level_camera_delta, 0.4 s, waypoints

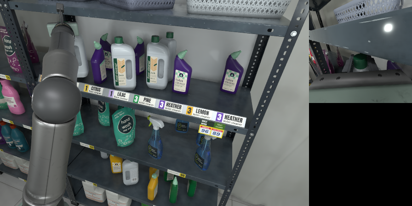R -397 178 902, -35 -2 94, 94 -1 35, 34. Base. Camera 1240, 2 54 84, 100 -3 0

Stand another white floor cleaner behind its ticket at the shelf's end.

R482526525505517502490 B500500500
